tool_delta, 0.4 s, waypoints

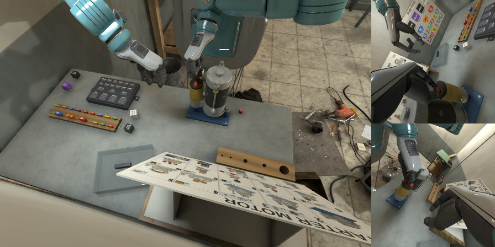R -109 406 395, 0 100 0, 93 0 -36, 10, tips 15 29 124, 16 64 125, 6 44 74. L 26 466 485, 15 97 -20, 61 7 79, 0, tips 14 -37 124, 16 -60 124, 7 -44 66. Base. Camera 668, -3 85 52, 100 4 0

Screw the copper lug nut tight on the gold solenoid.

R500500500500500500501t500500500i500500500m500500500 L500499499501502594500t501492497i500506498m500500498 B500500500
